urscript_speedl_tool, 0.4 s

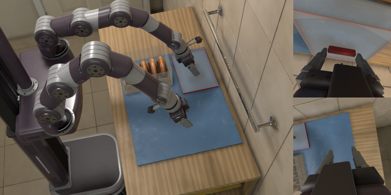R 65 1202 711, 41 91 7, 19 0 -98, 60. L 125 1341 1088, 41 91 8, -20 0 98, 94. Base. Camera 1392, -6 83 56, 100 8 0

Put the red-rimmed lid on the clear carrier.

speedl(in_tool([0.000, 0.000, 0.000, 0.00, 0.00, 0.00]), a=5) # right
rq_move(93) # right
speedl(in_tool([0.000, -0.001, 0.032, 0.00, 0.00, 0.00]), a=5) # left
rq_move(0) # left
set_base([0.000, 0.000, 0.000])
